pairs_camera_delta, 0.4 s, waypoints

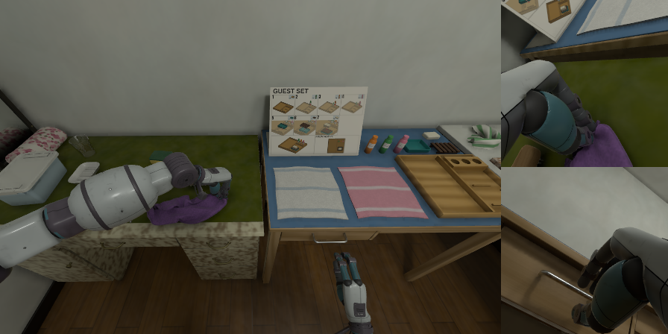R 311 336 704, -1 -53 85, 0 -85 -53, 26, tips 21 35 153, 30 81 154, 5 81 154. L -112 110 799, 1 68 73, -70 53 -48, 0, tips 20 -47 154, 30 -60 154, 6 -61 154. Base. Head 0 46. Camera 1395, 0 -70 -72

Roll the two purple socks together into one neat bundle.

R: position x=+0 y=+0 z=+0 grip=-1 thumb thumb_x=+0 thumb_y=+1 thumb_z=+0 index index_x=+1 index_y=+1 index_z=+0 middle middle_x=+0 middle_y=+2 middle_z=+0 | L: position x=+0 y=-2 z=-2 rotation rx=-0.1 ry=-0.5 rz=-0.3 thumb thumb_x=+6 thumb_y=-35 thumb_z=-15 index index_x=-2 index_y=+22 index_z=-10 middle middle_x=+1 middle_y=+10 middle_z=-5 | base forward=+0 left=+0 turn_left=+0.0
